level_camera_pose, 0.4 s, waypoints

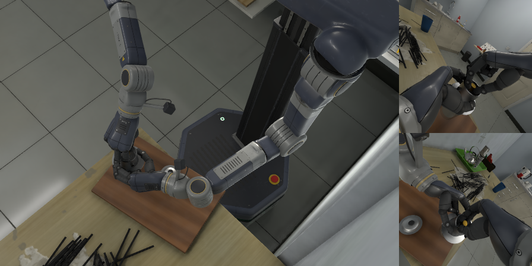R -99 1207 548, 0 100 0, -36 0 -93, 7, tips 15 38 124, 24 59 125, 6 61 125, -10 41 57, -22 41 52. L -97 1233 541, -48 31 82, 86 0 50, 50, tips 16 -15 124, 24 -80 125, 6 -80 125, -10 -43 56, -22 -42 51. Base. Camera 1363, 8 89 45, 100 -9 0
R475802387500600500464500407007t500500500i500500500m500500500r500500500l500500500 L476808385452531582586500550050t500500500i500500500m500500500r500500500l500500500 B500500500

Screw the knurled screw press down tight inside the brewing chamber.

R475802387500600500407500463000t500511496i499495498m500495498r500502499l500501499 L476808385452531582586500550035t500480497i499513498m500511498
